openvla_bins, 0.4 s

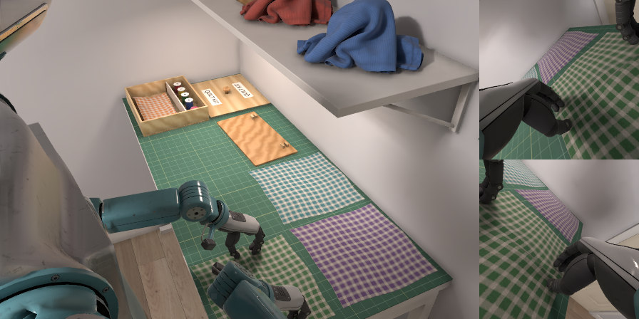R 89 339 835, 4 80 60, 93 -25 27, 27, tips 15 27 124, 21 68 125, 4 68 125. L 13 227 991, 4 80 59, -93 25 -28, 28, tips 15 -26 124, 21 -69 125, 4 -69 125. Base. Camera 1587, -4 -80 -59

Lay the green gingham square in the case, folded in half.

127 128 127 128 128 128 15 128 138 126 128 120 126 128 124 127 126 128 128 128 128 128 55 128 126 129 128 131 128 128 132 128 128 128 128
